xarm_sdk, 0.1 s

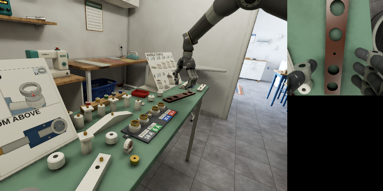R 699 -3 97, 0 0 -100, -100 0 0, 70, tips 0 -47 176, 30 46 178, 0 46 178, -30 46 178. Base. Camera 189 841 340, 68 -65 -34, -67 -74 7
arm.set_servo_cartesian([698.7, -2.9, 97.1, 179.7, -0.1, -89.8])
arm.set_gripper_position(388)
arm.move_thumb(0.0, -47.3, 175.8)
arm.move_index(30.3, 45.5, 178.0)
arm.move_middle(0.0, 45.5, 178.0)
arm.move_ring(-30.3, 45.5, 178.0)
base.move(0.0, 0.0, 0.0)

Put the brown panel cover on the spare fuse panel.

arm.set_servo_cartesian([699.6, -0.7, 64.9, 180.2, 0.0, -89.6])
arm.set_gripper_position(391)
arm.move_thumb(0.0, -47.7, 175.8)
arm.move_index(30.3, 45.8, 178.1)
arm.move_middle(0.0, 45.8, 178.1)
arm.move_ring(-30.3, 45.9, 178.1)
